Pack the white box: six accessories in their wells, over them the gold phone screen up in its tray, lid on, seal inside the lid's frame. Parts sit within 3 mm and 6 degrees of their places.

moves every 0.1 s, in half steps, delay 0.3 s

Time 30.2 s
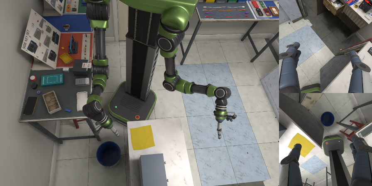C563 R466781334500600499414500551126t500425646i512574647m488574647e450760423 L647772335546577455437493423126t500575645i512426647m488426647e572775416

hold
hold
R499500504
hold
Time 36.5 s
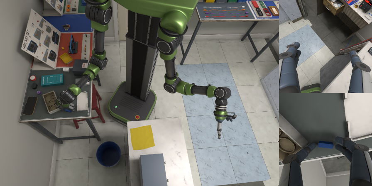C563 R384828383500600500600500496045t500469644i512531646m488531646e440779459 L647772335546577455437493423126t500575645i512426647m488426647e574778415

R499500501t500493502i500505501m500505501
Rm500503500
Rt500499500m500501500
hold
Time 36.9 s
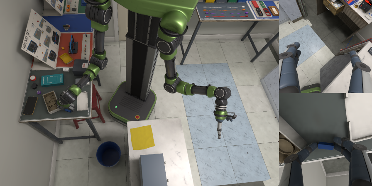C563 R384829383500600500600500496045t500468645i512530646m488531647e441780460 L647772335546577455437493423126t500575645i512426647m488426647e574778415

Rt500505500i500495500m500495500
hold
Rt500505500m500495500
Rt500505500i500495500m500495500
Rt500503500i500498500m500498500
Rt500506498i500496499m500496499
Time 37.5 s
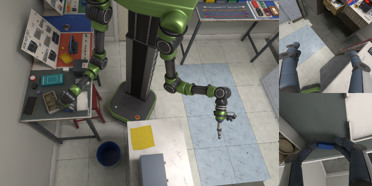C563 R384829383500600500600500496041t500470646i512528647m488529647e441780460 L647772335546577455437493423126t500575645i512426647m488426647e574778415

Rt500508497i500495498m500493498
hold
Rt500507498i500496499m500490498
Rt500506499
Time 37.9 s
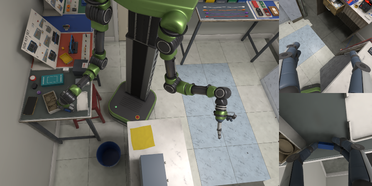C563 R384829383500600500600500496037t500472646i512525646m488528647e441780460 L647772335546577455437493423126t500575645i512426647m488426647e574778415

hold
Ri500499500
Rm500489498
hold
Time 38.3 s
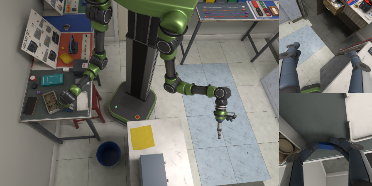C563 R384829383500600500600500496032t500475644i512520645m488528647e441780460 L647772335546577455437493423126t500575645i512426647m488426647e574778415

hold
R499470504494506503500
R497444506486516509500
R495430509468536516500
R490436513450558524500
R488452516435576524500
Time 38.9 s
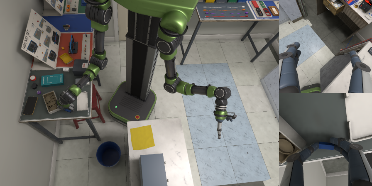C563 R384829383500600500600500495032t500475645i512519645m488528647e441780460 L647772335546577455437493423126t500575645i512426647m488426647e574778415

R485462516428586520500
R482472516427592510500
R479476516426594499500
R478480515430596486500
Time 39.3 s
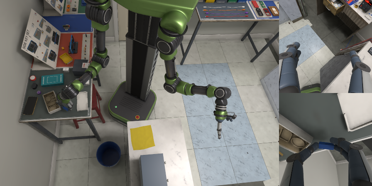C563 R383819384487597480595507471032t500475645i512519645m488528647e444781466 L647772335546577455437493423126t500575645i512426647m488426647e574778415

R475482515434598476500
R473484513440598464500
R473486513444598457500
R473486513447596449500
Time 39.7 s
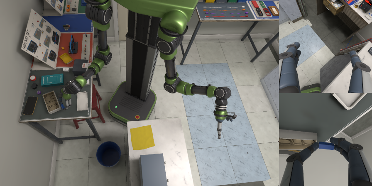C563 R380815385469584456571489430032t500475645i512519645m488528647e448782473 L647772335546577455437493423126t500575645i512426647m488426647e574778415

R473486513449596446500
R473488513451596442500
R473490513452594440500
R473492513452594440500
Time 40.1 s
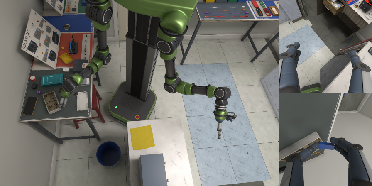C563 R375812387459576449516451414032t500475645i512519645m488528647e445782471 L647772335546577455437493423126t500575645i512426647m488426647e574778415

R473494513452594440500
R473494513454594439500
R475494512456594439500
R475496512461596437500
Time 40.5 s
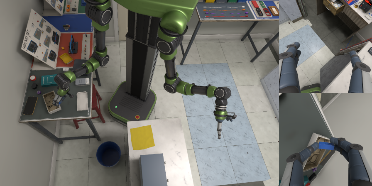C563 R371811388457575450460434436032t500475645i512519645m488528647e441781469 L647772335546577455437493423126t500575645i512426647m488426647e574778415

R473496510466596434500
R473496510476598433500
R473496508486596428500
R475498509500596428500
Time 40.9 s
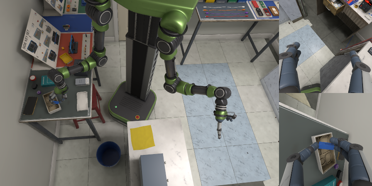C563 R368810390457578454419444482032t500475645i512519645m488528647e438781468 L647772335546577455437493423126t500575645i512426647m488426647e574778415

R475498506511594428500
R475500506524592429500
R476504505533588431500
R482510505536574443500t500506499i500499500m500489496
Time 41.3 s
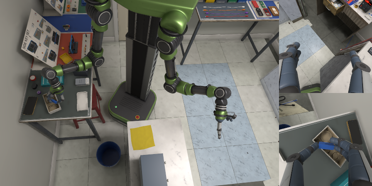C563 R364810391468589468408477531032t500475645i512519645m488528647e430779464 L647772335546577455437493423126t500575645i512426647m488426647e574778415

R486518503532556456500
R494522503521534473500
R497520503
R500514503
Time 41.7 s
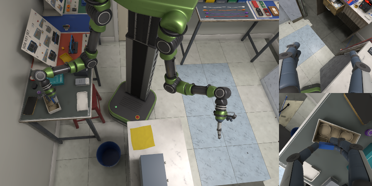C563 R361811392489599490423498564032t500475645i512519645m488528647e422775459 L647772335546577455437493423126t500575645i512426647m488426647e574778415

R500508503
hold
hold
hold
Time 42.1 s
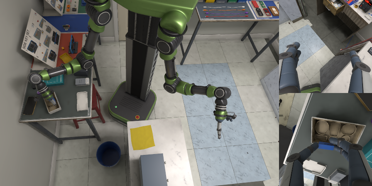C563 R360814393500600500433500574032t500474645i512519645m488527646e418773456 L647772335546577455437493423126t500575645i512426647m488426647e574778415

hold
R501522501
R501544501503498500500
R503560503
R500558503
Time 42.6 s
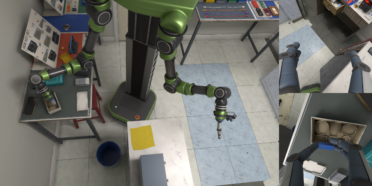C563 R360815393500600500433500575032t500474645i512519645m488527646e418773456 L647772335546577455437493423126t500575645i512426647m488426647e574778415

R500546503500498500500
R500532503
hold
hold
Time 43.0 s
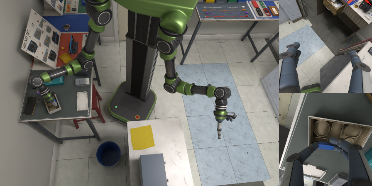C563 R361822393500600501433499574032t500474645i512519645m488527646e418773456 L647772335546577455437493423126t500575645i512426647m488426647e574778415

hold
hold
R499500501497500497500t500505499m500492499
R497498503493500493500t500502500m500497500
